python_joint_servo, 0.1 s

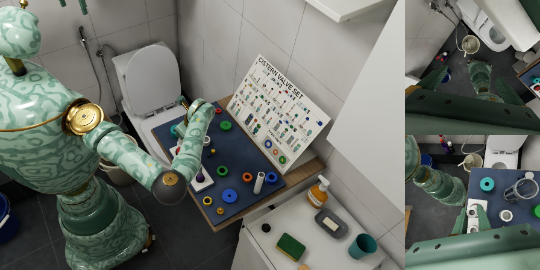R joints 109 105 -109 123 -96 90 -91, 292 -387 164, 7 47 -88, 99 -17 -1, 21. L joints 135 38 -113 84 162 -121 83, 478 246 392, 0 0 -100, 0 -100 0, 110. Torso joints 420. Base. Camera -319 -826 1115, 53 30 -79, 50 -87 1
right.servo_j([1.897, 1.827, -1.901, 2.146, -1.681, 1.573, -1.595])
right.gripper.move(0.021)
left.servo_j([2.355, 0.668, -1.967, 1.462, 2.831, -2.116, 1.446])
left.gripper.move(0.110)
torso.move(0.420)
base.move(0.000, 0.000, 0.000)

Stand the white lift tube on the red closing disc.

right.servo_j([1.853, 1.816, -1.971, 2.136, -1.679, 1.450, -1.585])
right.gripper.move(0.015)
